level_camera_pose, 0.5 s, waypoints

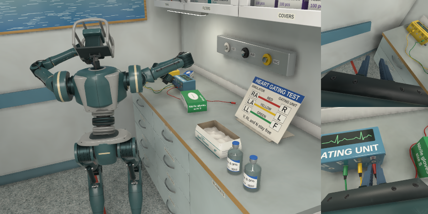R 84 666 1962, 70 70 16, 33 -13 -93, 11. L -506 499 2067, 24 68 69, 94 0 -34, 28. Base. Camera 722, -2 39 92, 100 6 0
R521666741570570516533487407011 L373625767524568569594500466028 B500500500

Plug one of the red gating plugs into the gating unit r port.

R524666742572568516533487407000 L374625767525569568594500465028
